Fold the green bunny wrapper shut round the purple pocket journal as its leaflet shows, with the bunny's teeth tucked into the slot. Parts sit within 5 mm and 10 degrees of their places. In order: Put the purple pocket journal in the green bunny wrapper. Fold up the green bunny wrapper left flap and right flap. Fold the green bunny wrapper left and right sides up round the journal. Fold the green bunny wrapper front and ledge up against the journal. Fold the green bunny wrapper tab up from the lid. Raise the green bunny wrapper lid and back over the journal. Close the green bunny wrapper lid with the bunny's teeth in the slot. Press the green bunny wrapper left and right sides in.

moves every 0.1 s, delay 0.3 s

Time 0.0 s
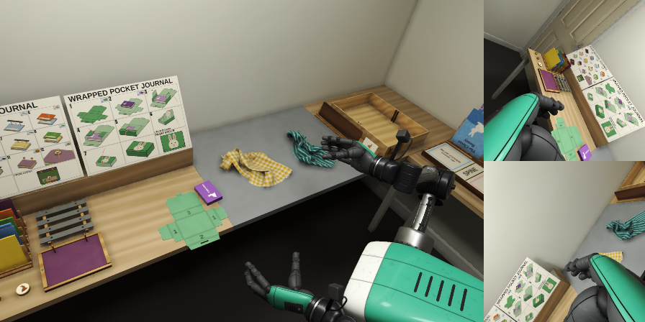C542 R572651435403514521524524594096t515488623i521606624m504606625r487607622l472604602e670684442 L535686364485517597596480519096t515512623i521394624m504394625r487393622l472396602e531718262

hold
R501497499 L501497500
R502492499e508490494 L502492499e502494500
R504486498500500501500e514481489 L503485498500500501500e505488498
R505480497e516473488 L503479498e507482495
R504477498e514470488 L503478498e508480495
R501474499e513467486 L501474499501500500500e508477496
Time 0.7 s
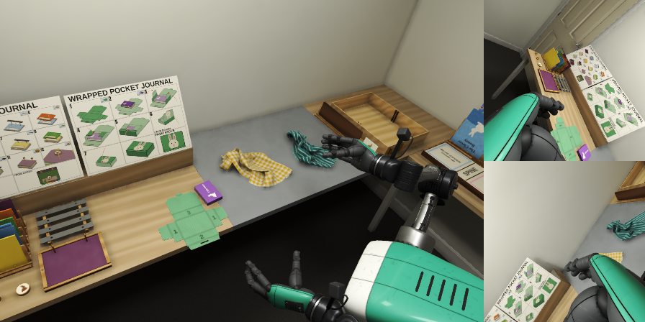C542 R573647435403514521524524594096t515488623i521606624m504606625r487607622l472604602e673680440 L535682364485517597596480519096t515512623i521394624m504394625r487393622l472396602e531715262

R500476500500500500500e511469487 L500475500e508478497
R500479500e510471490 L500479500e508479496
R500480500e509472492 L500481500e508480495
R501481500e508472493 L500481500e508480495
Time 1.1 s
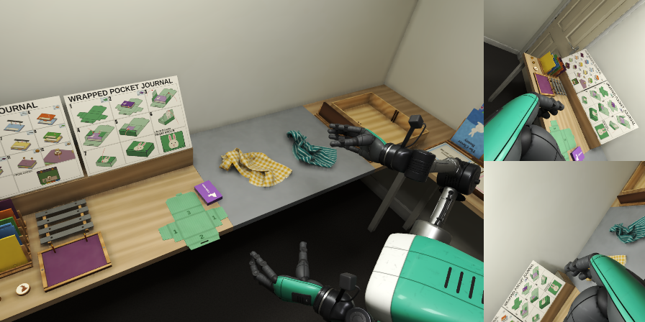C542 R574636434403513521524524594096t515488623i521606624m504606625r487607622l472604602e679666434 L536671364485516597596481518096t515512623i521394624m504394625r487393622l472396602e535705260

R500481500e508472492 L500481500e508480495
R500480500e508471491 L499479500e508479496
R500479500e507471491 L499479500e507479496
R500481500e507472492 L500481500e507480496
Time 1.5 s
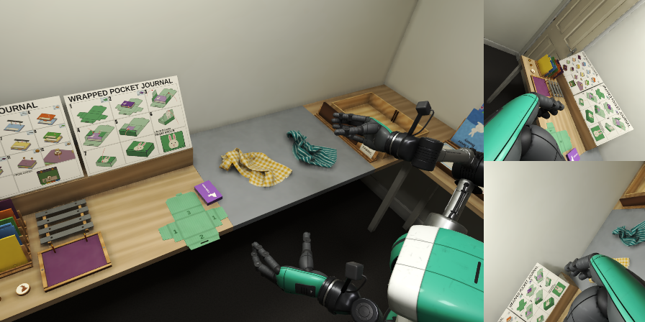C542 R574627434403513521524524594096t515488623i521606624m504606625r487607622l472604602e683654431 L536662364485516597596481518096t515512623i521394624m504394625r487393622l472396602e539696258

R500481500e506473493 L500482500e507480496
R499482500e505473493 L499482500e507481496
R499482501e505473493 L499482500e507481497
R499481501500500499500e505472492 L499480500499500500500e506480498
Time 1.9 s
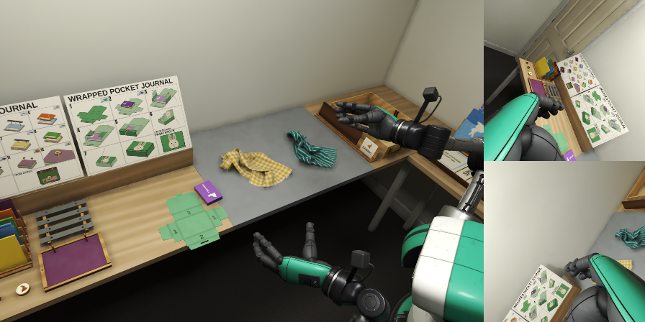C542 R574619434403513521524524594096t515488623i521606624m504606625r487607622l472604602e686642427 L536653364485516597596481518096t515512623i521394624m504394625r487393622l472396602e542687257

R499480500e505472492 L499479500e506479499
R499481500e504473492 L500481500e506481498
R499482501e504474493 L499483501e506482498
R499482501e504474493 L498482501e505482499
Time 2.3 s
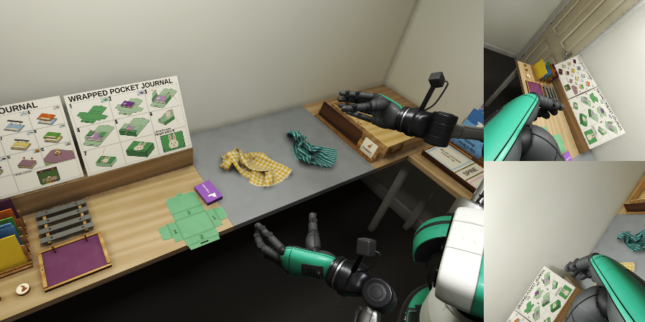C542 R574610435403513521524524594096t515488623i521606624m504606625r487607622l472604602e688629424 L536644364485517597596481518096t515512623i521394624m504394625r487393622l472396602e545679256

R499484501e504474493 L499483501500500499500e505483498
R499488501e504475494 L499489500e506485497
R498494501499500499500e502483495 L499494500
Re500493496 L499499500
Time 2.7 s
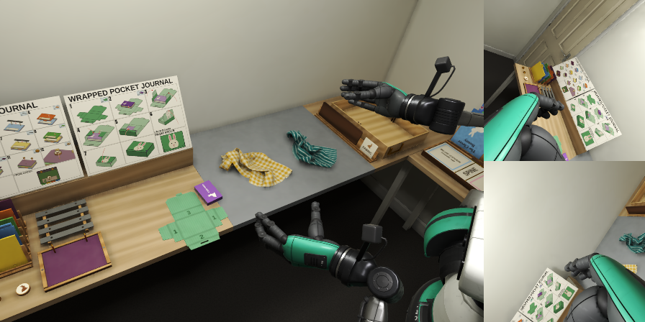C542 R573602435403513521524524594096t515488623i521606624m504606625r487607622l472604602e690618421 L535637364485517597596480518096t515512623i521394624m504394625r487393622l472396602e547671255

hold
hold
hold
hold
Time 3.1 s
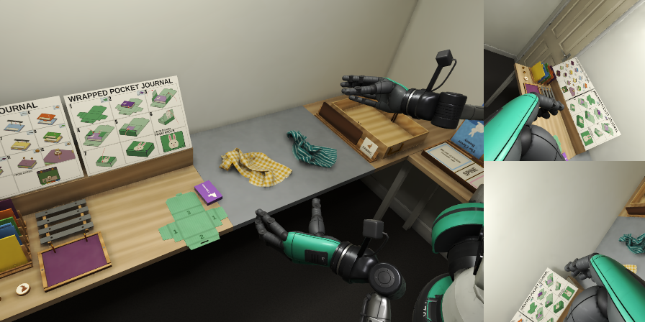C542 R572601435403514521524524594096t515488623i521606624m504606625r487607622l472604602e691613419 L535636364485517597596480519096t515512623i521394624m504394625r487393622l472396602e548669254

hold
Li499500500m500513500r500505501
Li496500500m500539491r500528499l501515506
Li495500500m501557468r501560478l505546502
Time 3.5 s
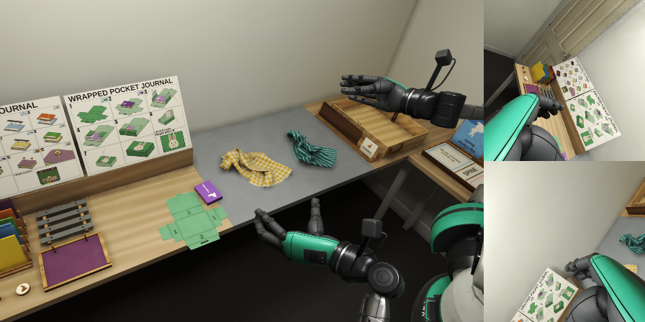C542 R573601435403514521524524594096t515488623i521606624m504606625r487607622l472604602e691613419 L535636364485517597596480519096t515512623i521394624m504394625r487393622l472396602e548669254

Li495500500m502547453r502560452l507564478
Lm502524459r504536447l506548454
Lm501506478l503521458
Ll500500478
